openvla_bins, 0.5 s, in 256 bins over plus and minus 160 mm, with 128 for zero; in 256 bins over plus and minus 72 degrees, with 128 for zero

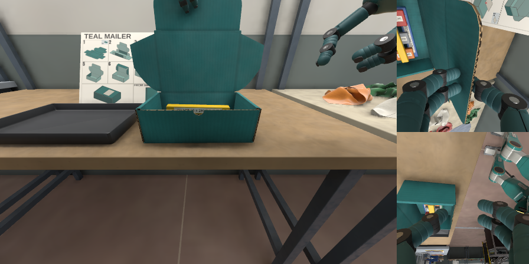R 243 -125 220, -56 78 27, 22 46 -86, 40, tips 0 -29 146, 12 28 146, -12 28 147. L -22 -314 314, 33 55 77, -1 -81 58, 6, tips 0 13 146, 12 -12 148, -12 -9 147. Base. Head 0 28. Camera 963, 0 -88 -47

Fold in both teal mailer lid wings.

128 128 128 128 128 128 82 128 128 128 128 128 128 128 128 128 129 133 118 133 126 129 0 128 107 117 128 145 120 128 143 120 128 128 128 128 128
